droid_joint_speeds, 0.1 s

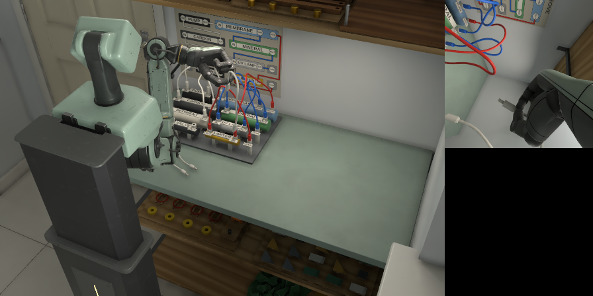R joints -24 42 116 -90 -106 -48, 546 -53 382, -33 -85 -40, 91 -40 10, 0, tips 23 46 129, 25 63 131, 8 55 75, -13 52 67. Torso joints 557. Base. Camera -666 -654 1249, 67 36 -65, 44 -90 -4

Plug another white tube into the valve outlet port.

[-0.21, -0.08, -0.14, -0.11, 0.01, -0.17, 1.00, 0.000, 0.000, 0.000, 0.000, 0.000, 0.000, 0.000, 0.000, 0.000, 0.000, 0.000, 0.000, -0.001, 0.000, 0.000, 0.00]
